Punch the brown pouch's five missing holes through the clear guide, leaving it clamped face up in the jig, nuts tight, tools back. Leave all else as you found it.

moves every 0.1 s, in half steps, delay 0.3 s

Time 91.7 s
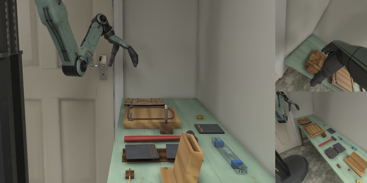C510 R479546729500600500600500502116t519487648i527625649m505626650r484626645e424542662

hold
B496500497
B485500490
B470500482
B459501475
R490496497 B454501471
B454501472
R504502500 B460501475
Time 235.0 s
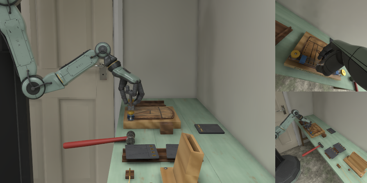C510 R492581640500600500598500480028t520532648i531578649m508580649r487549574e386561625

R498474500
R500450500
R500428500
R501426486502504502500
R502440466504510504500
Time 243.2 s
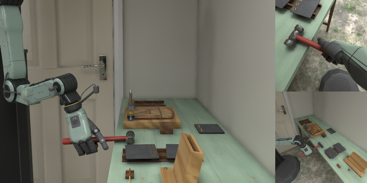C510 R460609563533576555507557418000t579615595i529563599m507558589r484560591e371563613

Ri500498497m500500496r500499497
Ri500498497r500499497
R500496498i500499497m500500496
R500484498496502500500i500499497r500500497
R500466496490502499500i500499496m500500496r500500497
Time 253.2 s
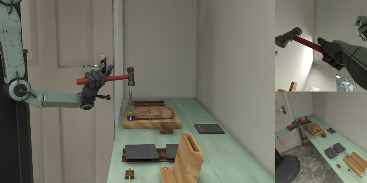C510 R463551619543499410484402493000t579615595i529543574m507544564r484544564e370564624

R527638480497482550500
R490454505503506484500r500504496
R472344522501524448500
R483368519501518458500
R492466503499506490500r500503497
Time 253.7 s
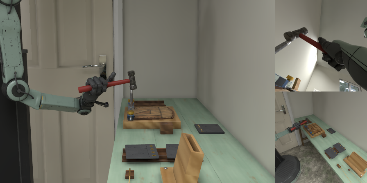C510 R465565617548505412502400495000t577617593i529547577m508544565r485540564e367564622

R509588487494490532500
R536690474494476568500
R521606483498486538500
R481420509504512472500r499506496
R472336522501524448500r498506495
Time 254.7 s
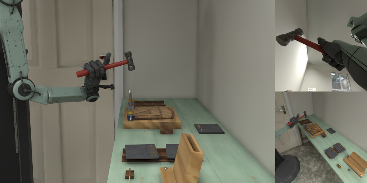C510 R462544620539496408477403494000t579615595i529544574m507544564r484543561e371564625

R477390515504516462500r498506496
R474338522501522448500
R483400515500514466500
R496514496498500506500r500503498
R523634479495482550500
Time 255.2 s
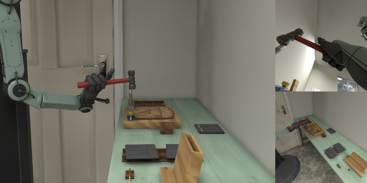C510 R463555618544501410490401494000t579615595i529543575m507544564r484543559e369564623

R536684474496476564500
R504532494501496510500
R473366518503520454500
R476344523499522450500
R487420511502512474500
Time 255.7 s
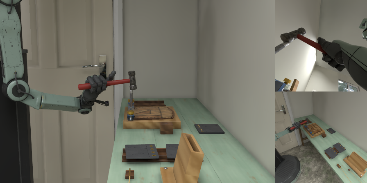C510 R466566617549505413503400496000t577617593i529547578m508543565r486539559e367564622

R503538492497496516500
R526656478494480556500
R530666478496480556500
R498494500502500496500
R474350522503520450500
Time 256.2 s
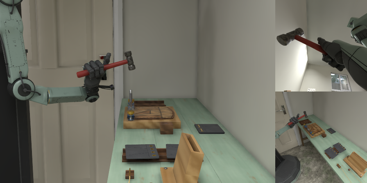C510 R462548619541498409483402495000t579615595i529544574m507544564r485543558e370564624

R480352523501520454500
R489434507501510480500
R492482499
hold
R502498500
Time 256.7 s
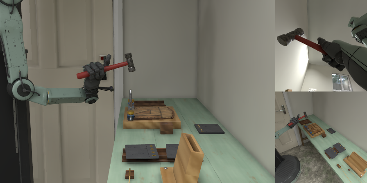C510 R462544620540496408478403494000t579615595i529544574m507544564r485543558e371564625

R507504492502502498500
R510506477506502502500
R515514457511504509500
R518526439517506513500
R523534427521508517500
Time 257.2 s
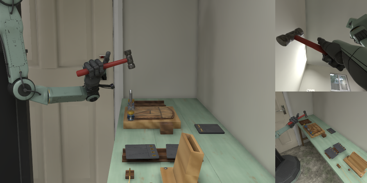C510 R462543619538495408477403496000t579615595i529544574m507543564r484543558e372563625

R523540419525508520500
R520546413527506518500
R516550411529504516500
R510552412531504516500
R504554414533504514500
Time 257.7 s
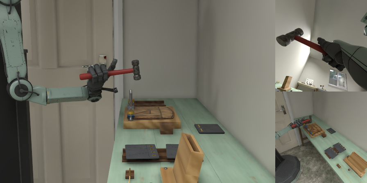C510 R467552602531514406492402483000t579615595i529544574m507543564r484543558e370564623

R500558416535502510500
R497558418538500508500
R491562419540500505500
R487560421540500501500
R485558425542498497500
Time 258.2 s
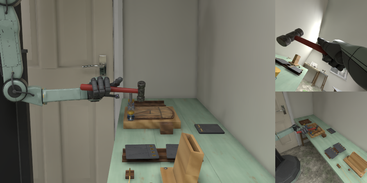C510 R469569577522544413507411456000t579615595i529544574m507544564r484543558e366564620

R482556433545498491500
R480548441543498485500
R482536445539496481500
R483526459537498478500
R486524471538498476500
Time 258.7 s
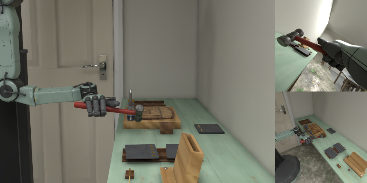C510 R467586558520572433511431429000t579615595i529544575m507544564r485543558e361564620

R489530487537500480500
R494536500537500486500
R499544510539500491500
R499548516538500495500
R499544516532500496500
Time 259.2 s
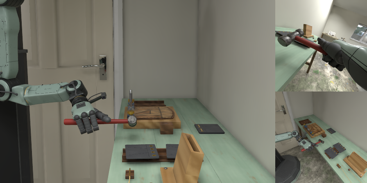C510 R463599547534588467504464407000t579615595i529544575m507544564r485543557e357564622

R499534514524500498500
R499524508514500497500
R500516504506500496500
R498512500
R498512500500500498500i500501494m500503496r499503497
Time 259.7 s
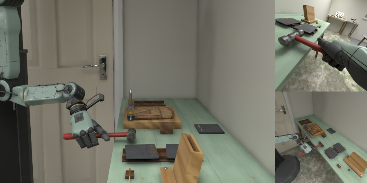C510 R463612552536593496503495400000t579615595i529544575m507544565r485543557e359564622

R498508500i500502505m500501509r500500510
Ri500515532m500511540r500506538
Ri501541546m499540563r499532561
R500502500i501552540m499554555r498550555
Rm499542528r498546530
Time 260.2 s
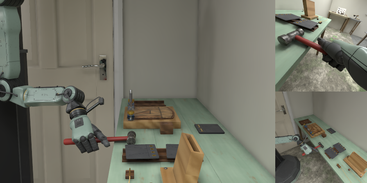C510 R463616553537593499503498400000t579615595i529544575m507543565r485542559e360564622

Ri501517505r499524509
Rm500510501r499509502
hold
hold
hold
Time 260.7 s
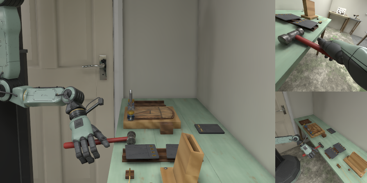C510 R463616553537593499503498400000t579615596i530597625m506595632r483592626e360564622

hold
hold
R498500498
hold
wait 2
R496488500
